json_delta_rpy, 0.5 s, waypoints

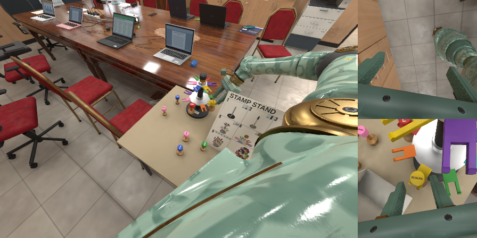R 396 -521 929, 24 46 -85, 89 -46 1, 43. L 170 502 1313, 0 0 -100, 0 -100 0, 110. Base. Head -37 53. Camera 108 -45 1422, 49 -36 -80, -60 -80 0

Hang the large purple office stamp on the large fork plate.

{"right": {"position": {"x": -48.4, "y": -61.2, "z": 152.4}, "rotation": {"roll": 0.1, "pitch": 0.2, "yaw": 0.8}, "grip": 0.44}, "left": {"position": {"x": 0.0, "y": 0.1, "z": 0.0}}, "base": {"forward": 0.0, "left": 0.1, "turn_left": 0.0}}
